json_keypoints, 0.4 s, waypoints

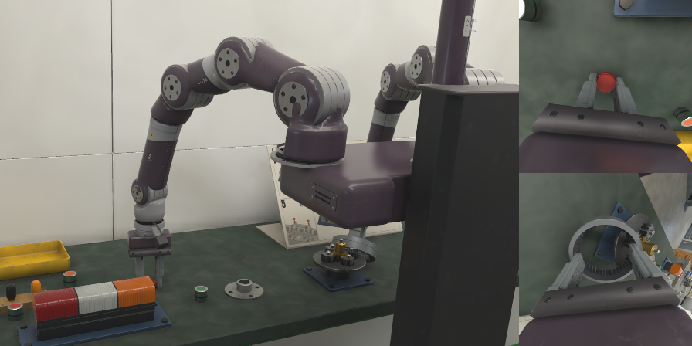R 384 -184 65, -40 46 -80, -56 57 61, 82. L 443 355 14, -1 -1 -100, 19 98 -1, 33. Base. Camera -812 741 638, 86 -45 -26, -45 -89 6
{"right": {"points": [431.5, -238.7, 159.9, 412.2, -212.7, 33.6, 355.2, -155.0, 95.4]}, "left": {"points": [444.2, 356.2, 134.3, 447.8, 381.4, 14.1, 437.9, 329.4, 14.6]}, "base": [0.0, 0.0, 0.000]}

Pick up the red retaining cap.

{"right": {"points": [424.9, -231.0, 183.1, 416.4, -217.3, 51.2, 349.0, -148.3, 112.0]}, "left": {"points": [444.3, 356.3, 133.4, 447.0, 376.1, 13.2, 439.1, 334.4, 13.6]}, "base": [-0.1, 0.1, 0.000]}
